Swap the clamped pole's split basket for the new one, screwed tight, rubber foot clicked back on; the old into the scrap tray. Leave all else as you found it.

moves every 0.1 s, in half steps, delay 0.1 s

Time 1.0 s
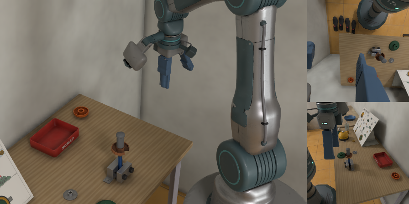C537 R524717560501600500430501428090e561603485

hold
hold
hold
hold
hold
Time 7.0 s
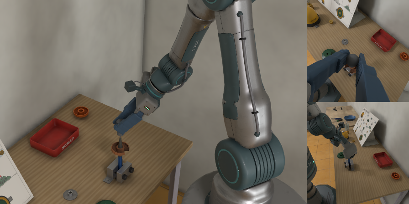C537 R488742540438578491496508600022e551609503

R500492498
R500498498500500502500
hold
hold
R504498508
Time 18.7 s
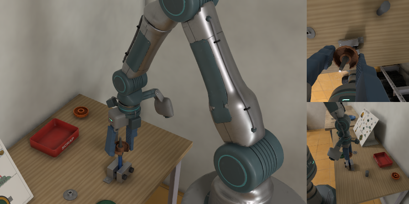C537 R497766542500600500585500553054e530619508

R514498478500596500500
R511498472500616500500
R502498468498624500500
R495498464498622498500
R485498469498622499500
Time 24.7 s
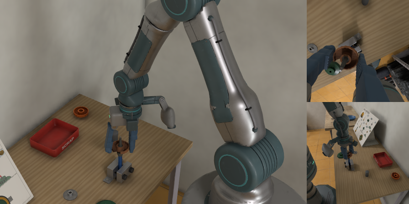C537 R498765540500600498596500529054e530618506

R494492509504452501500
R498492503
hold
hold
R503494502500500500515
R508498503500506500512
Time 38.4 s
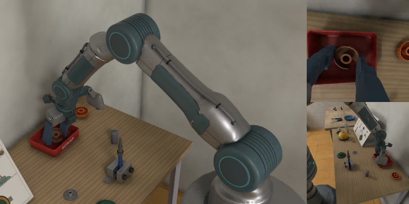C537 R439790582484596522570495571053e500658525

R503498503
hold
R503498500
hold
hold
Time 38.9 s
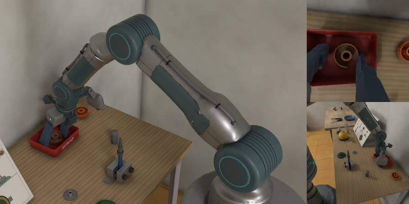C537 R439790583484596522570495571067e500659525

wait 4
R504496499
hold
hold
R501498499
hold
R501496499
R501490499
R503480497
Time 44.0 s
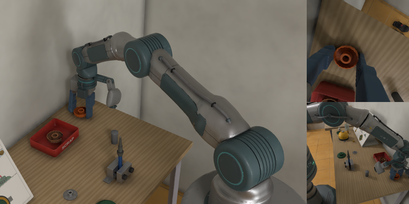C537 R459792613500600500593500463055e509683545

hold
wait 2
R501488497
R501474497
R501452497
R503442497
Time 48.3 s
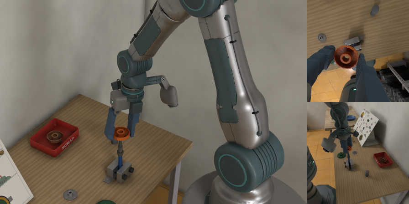C537 R498752541496600497591505542055e539611500

R501544498
R503534499
R503520497
R503510499
R501504498
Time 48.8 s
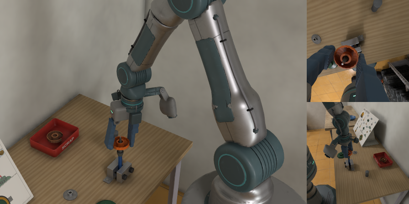C537 R498761541497600496591505540055e534616506

hold
hold
hold
R501504498
R502512496
R502514496
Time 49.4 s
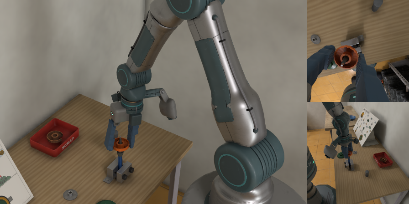C537 R498763541497600496591505540055e533617507

R502512496500506500500
R503504493504528495500
R505504485506554492500
R504504478505586491500
R500504471499608494500
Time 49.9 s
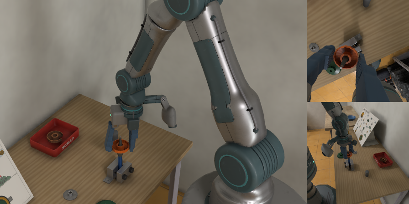C537 R498764539498600500599502514055e532617506

R495502470498618498500
R489502469496620499500
R482502473496620500500
R478502476496620501500
R475502483496620502500
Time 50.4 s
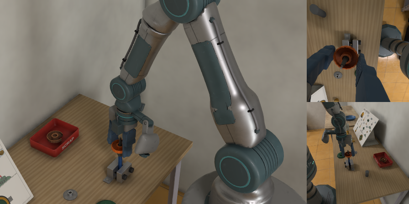C537 R496764533500600502559501419054e530616502

R472502488495620501500
R470502495495620503500
R472502502496620502500
R473502508496620503500
R475502513497620503500
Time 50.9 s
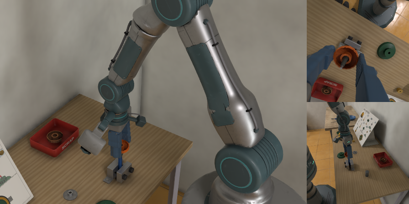C537 R488764532502600501455502411054e526618501

R480502517499622506500
R485502521500622506500
R491502525501622503500
R497502527501622503500
R503500525502622502500
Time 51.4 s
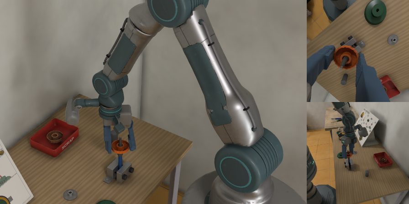C537 R485764539501600499401501510055e524620505

R509500525502622502500
R516500522503622501500
R520500518503622501500
R524500513503622500500
R527500506503622499500
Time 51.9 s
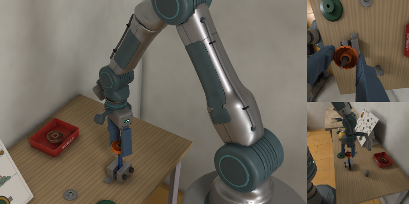C537 R488765544500600499453501589054e526621508

R528500500501622498500
R527500494500618498500
R523500490502600498500
R516500491501574498500
R510500493499542498500
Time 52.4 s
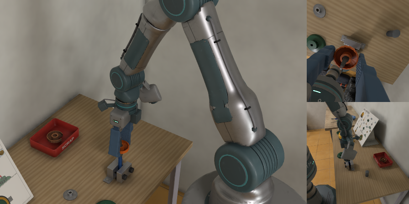C537 R495765544499600500549500587054e529619508

hold
hold
hold
R503500500500500497514
R504500505500496497512
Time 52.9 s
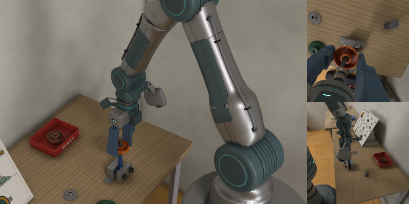C537 R496765544499600500559501581054e530619508

R498500507500468500500
R487500509501436502500
R478498506503406501500
R470498502502388499500
R469496497500380500500
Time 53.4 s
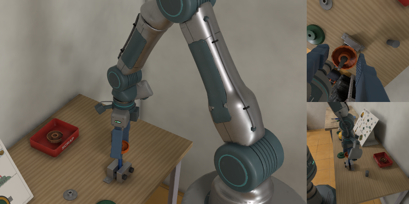C537 R492765546500600500511500599067e528620509

R470498490500378502500
R473498484502378502500
R478498476501378503500
R482498471500378500500
R488498469500378500500
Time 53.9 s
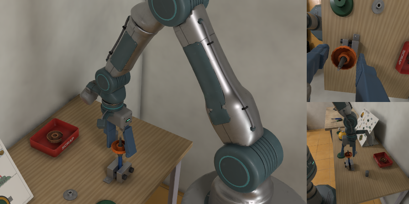C537 R484765541501600500410500544067e524621506

R495498467499378503500
R504496466499378502500
R512496468500378502500
R517498469500378500500
R523498475500378500500
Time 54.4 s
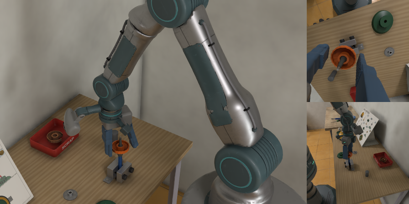C537 R485765534500600501415500447067e524619503

R529498479500378500500
R533498486500378500500
R535498494500378500500
R533498502500378498500
R534498507500378498500
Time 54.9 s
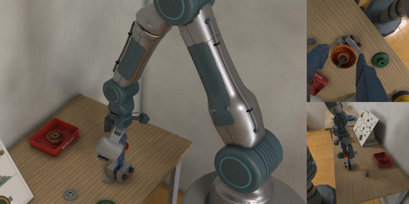C537 R492765530499600501510501400067e527617501

R530498514500378500500
R528498520500378500500
R522498524501378498500
R516498528502378499500
R507498532500378500500
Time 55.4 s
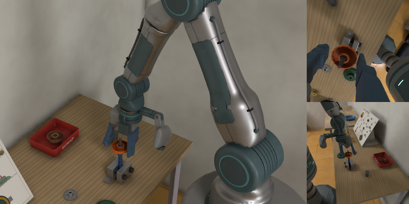C537 R499765535500600500594500465067e531616503

R500498533500380500500
R493498526502394500500
R491498517502416500460
R493496506502452501460
R497496501502484501460
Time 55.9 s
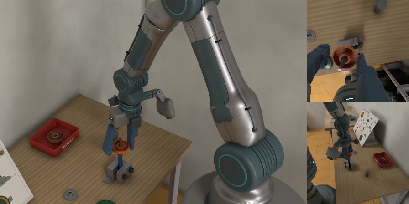C537 R498765542500600499584500554057e531618507

R503498499502498501460
R504498498500506500490
R506498492501534498490
R507498483501566498490
R506498476500594500500
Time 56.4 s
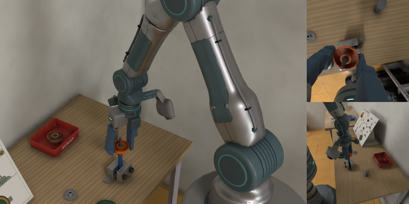C537 R498765541500600501594500535054e531618506

R502498471498612499500
R497498469498620500500
R491498470498622500500
R484498473496622501500
R480498476496622502500
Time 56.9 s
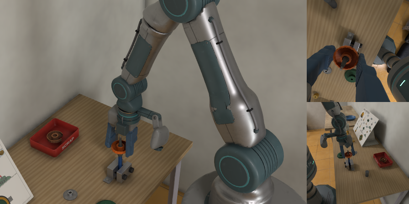C537 R497765534501600502582500443054e530617503

R476498481497622503500
R475498487496622502500
R473498493497620503500
R472498499497622504500
R474498505498622504500
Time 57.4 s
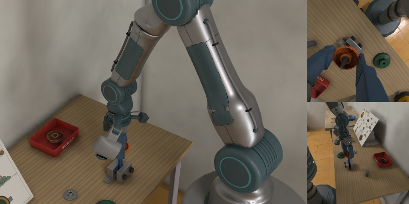C537 R490765532502600501486501401054e526618501

R476498511499622504500
R480498517499622503500
R484498521500622503500
R490498523500622503500
R496498524502622501500
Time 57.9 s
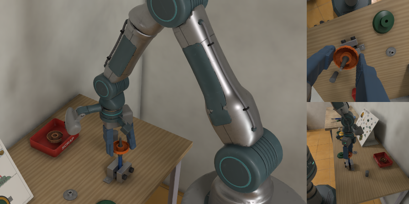C537 R485765537501600499402501480054e523620504

R503498525502624500500
R509498524502624500500
R514498521502624500500
R520498517502622499500
R523498512502622499500
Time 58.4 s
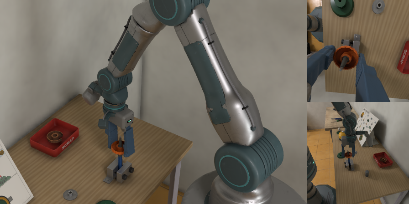C537 R487766544499600499439500579054e525621508

R527498508501622498500
R529498500502624496500
R527498496501620496500
R524498492500606496500
R518498490500584498500
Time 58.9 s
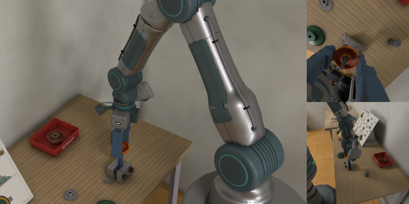C537 R494766545499600500532500595054e528620509

R509498491499548498500
hold
R500498497499502498500
hold
R500498497500500500515
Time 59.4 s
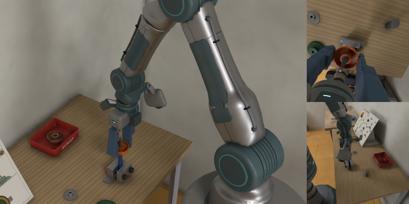C537 R496766544500600500559500581054e529619508

R503498500
R504498505500494500513
R497498510500466500500
R487498509500436500500
R475498506500406500500
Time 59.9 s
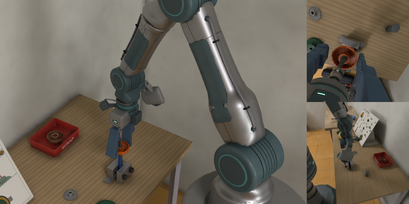C537 R495766545500600499539500592067e529620509

R470498502503386501500
R469498497502378502500
R470498490500378502500
R473496482500378502500
R478496476499378502500
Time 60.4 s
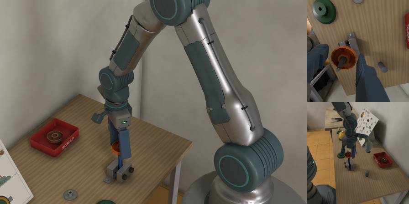C537 R487766545500600500447500585067e525622509

R482496471502378501500
R488498469501378502500
R495498467499378503500
R502498467498378500500
R512498468500378500500
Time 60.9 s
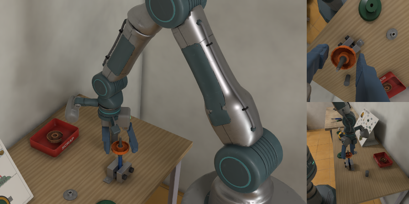C537 R483766537500600500401500489067e523621505

R517498469500378500500
R523498475499380502500
R529498479499378502500
R533498486500378500500
R535496494500378500500
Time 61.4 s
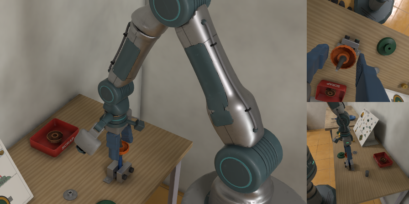C537 R489766530499600500466500406067e525618501

R535498502500378498500
R534498507500378498500
R530498514500378500500
R528498521500378500500
R521498526500378500500
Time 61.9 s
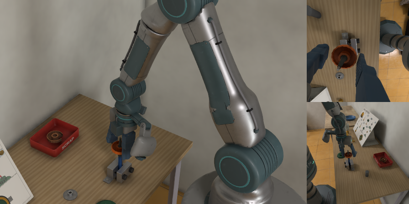C537 R497766533499600500577500436067e530617503

R516498528502378499500
R507498530502378499500
R500498531502380500500
R495498526502394500500
R490498519502416500460
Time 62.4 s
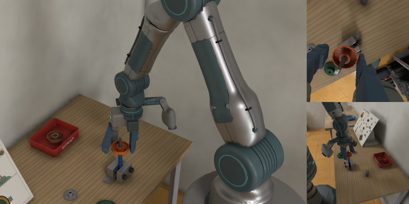C537 R499766540500600500596500529067e531618507

R493498508502452501460
R497498501500484500460
R503498499500498500460
R504498498500506500490
R506498492502534501490
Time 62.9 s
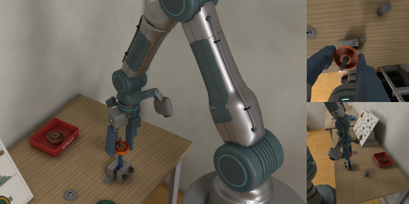C537 R497766542500600500583500556053e530619508

R507498483500566500490
R506498476500594500500
R504498472498612499500
R497498469498620500500
R493498470498622500500
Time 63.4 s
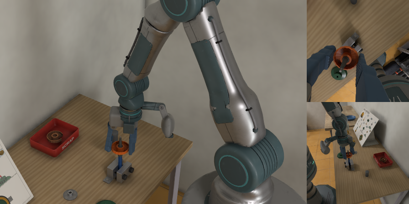C537 R498766537500600501599500484053e530617505

R486498473496622501500
R480498476496622500500
R477498480496622501500
R473498486496620502500
R471498492497620501500
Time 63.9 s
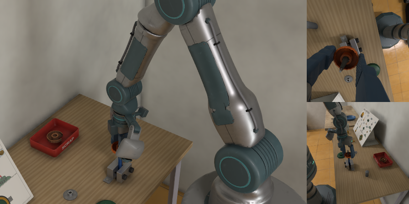C537 R494766532501600501529501404053e527617502

R472498499498622502500
R472498505498622504500
R474498511499622504500
R479498516499622503500
R483498520500622503500
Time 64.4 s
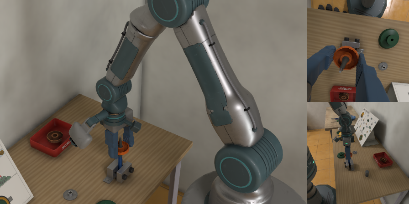C537 R487766534501600500427501431053e524619502

R489498524500622503500
R495498526501624503500
R501498527502624502500
R507498526502622502500
R514498523502622499500
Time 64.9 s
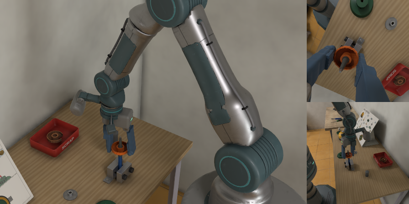C537 R485766540501600499407501535053e523621506

R519498519502622499500
R524498514502624499500
R527498508501622498500
R528498502501622498500
R529498496500620498500
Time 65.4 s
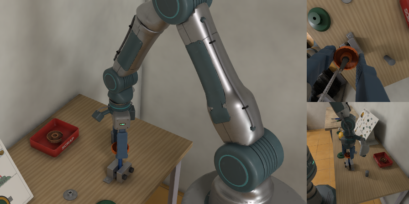C537 R492766545499600500502500600053e527621509

R524498492500606498500
R518498489500582498500
R512498492499548498500
hold
hold
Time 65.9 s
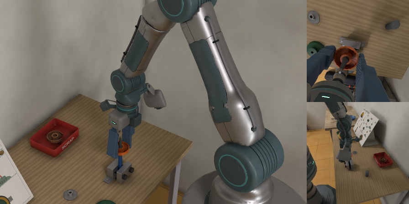C537 R495766544499600500559500581053e529620509

hold
R504498502499500498515
R505498504500494500514
R499498508500472500500
R491496509500446500500
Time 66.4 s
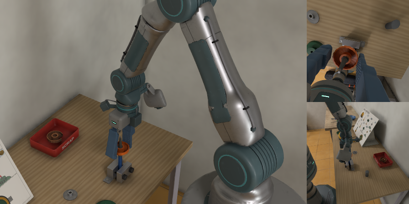C537 R496766544500600500556500583067e529620509

R479498508500418500500
R473498504500396500500
R470498498500386500500
R471498492500382502500
R472498486502382502500
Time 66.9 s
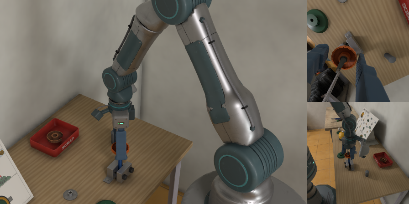C537 R489766545501600500465501594067e525622509

R475498480501388503500
R485496479501406503500
R493496482499428501460
R499498488500460500460
R500498496500488500460
